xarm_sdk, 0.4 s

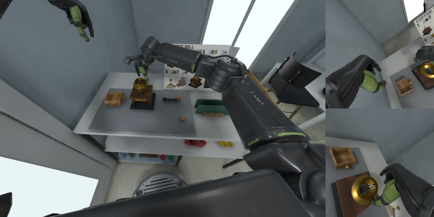R 648 9 173, 1 0 -100, 90 43 1, 52, tips 10 0 124, 15 90 126, 6 44 74, -10 40 66, -21 39 60. L 651 192 397, -1 0 -100, -98 18 1, 19, tips 15 -23 124, 15 -71 125, 6 -44 74, -10 -40 66, -21 -39 60. Base. Camera 99 -14 557, 61 -11 -78, -18 -98 0
right.set_servo_cartesian([647.6, 8.8, 172.5, 179.7, 0.3, 115.3])
right.set_gripper_position(458)
right.move_thumb(10.1, 0.2, 123.6)
right.move_index(14.6, 89.9, 125.6)
right.move_middle(6.1, 43.8, 73.8)
right.move_ring(-9.8, 40.1, 65.9)
right.move_little(-21.5, 38.7, 59.7)
left.set_servo_cartesian([651.4, 191.8, 396.6, 179.6, -0.1, -100.2])
left.set_gripper_position(165)
left.move_thumb(14.9, -23.5, 124.2)
left.move_index(15.2, -70.6, 125.3)
left.move_middle(6.0, -43.6, 74.2)
left.move_ring(-9.7, -40.3, 66.1)
left.move_little(-21.1, -39.2, 59.7)
base.move(0.0, 0.0, 0.0)

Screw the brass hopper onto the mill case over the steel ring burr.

right.set_servo_cartesian([619.6, 27.1, 171.8, 179.9, 0.1, 115.2])
right.set_gripper_position(466)
right.move_thumb(17.9, -0.1, 124.4)
right.move_index(14.6, 89.8, 125.6)
right.move_middle(6.1, 43.9, 73.3)
right.move_ring(-9.8, 40.1, 65.7)
right.move_little(-21.3, 38.7, 59.8)
left.set_servo_cartesian([651.9, 193.5, 395.9, 179.6, -0.2, -100.2])
left.set_gripper_position(162)
left.move_thumb(15.4, -23.6, 124.2)
left.move_index(15.0, -70.9, 125.0)
left.move_middle(5.7, -43.1, 74.0)
left.move_ring(-9.7, -40.3, 65.5)
left.move_little(-20.9, -39.2, 59.8)
base.move(0.0, 0.1, 0.0)
